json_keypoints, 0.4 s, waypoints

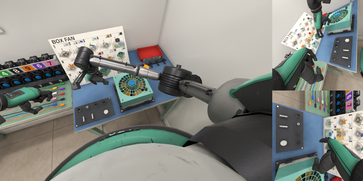R 435 67 934, -8 -51 -86, 58 68 -45, 89, tips 17 28 107, 22 120 117, 5 143 111, -9 40 66, -21 39 60. L 357 329 973, 1 0 -100, -76 65 -1, 16, tips 17 -25 106, 17 -69 108, 7 -44 74, -10 -40 66, -21 -39 59. Base. Head -15 59. Camera 74 -17 1421, 48 -13 -86, -26 -97 1
{"right": {"points": [444.5, 127.9, 1036.8, 403.1, 30.4, 958.5, 466.3, 104.1, 909.0], "thumb": [17.5, 27.6, 106.6], "index": [21.9, 120.3, 117.2], "middle": [5.1, 142.7, 111.3], "ring": [-9.5, 39.8, 65.8], "little": [-21.4, 39.3, 59.8]}, "left": {"points": [356.3, 329.6, 1092.9, 343.6, 340.8, 972.7, 370.7, 317.6, 973.0], "thumb": [17.2, -25.5, 106.1], "index": [17.0, -68.6, 107.6], "middle": [6.5, -43.8, 74.0], "ring": [-9.9, -39.9, 66.1], "little": [-21.3, -39.2, 59.5]}, "base": [0.0, 0.0, 0.000], "head": [-0.262, 1.025]}

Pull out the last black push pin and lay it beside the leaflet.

{"right": {"points": [449.5, 130.9, 990.8, 410.0, 35.7, 910.3, 470.3, 106.5, 864.0], "thumb": [16.8, 28.1, 106.7], "index": [22.0, 117.8, 118.4], "middle": [4.2, 138.4, 114.3], "ring": [-9.5, 39.7, 65.7], "little": [-21.3, 39.3, 59.9]}, "left": {"points": [356.2, 329.3, 1092.9, 343.6, 340.5, 972.7, 370.7, 317.4, 973.0], "thumb": [17.1, -25.7, 106.1], "index": [17.0, -68.5, 107.6], "middle": [6.5, -43.8, 73.4], "ring": [-10.0, -39.8, 66.1], "little": [-21.0, -39.2, 59.5]}, "base": [0.1, 0.0, 0.000]}
